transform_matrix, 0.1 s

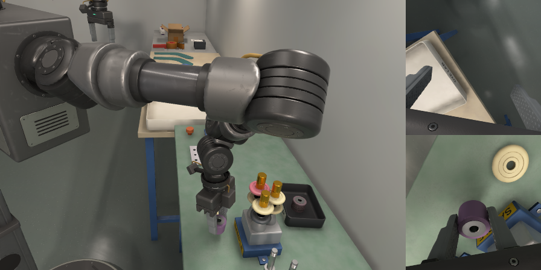R 245 -500 58, 1 -14 -99, 100 3 0, 39. L 551 313 337, 0 0 -100, 0 100 0, 110. Base. Camera -200 -732 619, 71 48 -51, 58 -81 6
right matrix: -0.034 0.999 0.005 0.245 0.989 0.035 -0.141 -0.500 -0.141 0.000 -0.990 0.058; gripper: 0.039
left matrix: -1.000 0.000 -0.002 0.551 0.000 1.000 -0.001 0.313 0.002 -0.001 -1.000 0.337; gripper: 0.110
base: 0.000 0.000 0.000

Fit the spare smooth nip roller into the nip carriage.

right matrix: 0.059 0.998 -0.005 0.235 0.996 -0.059 -0.072 -0.494 -0.072 -0.001 -0.997 0.068; gripper: 0.029
left matrix: -1.000 0.000 -0.001 0.550 0.000 1.000 -0.001 0.313 0.001 -0.001 -1.000 0.337
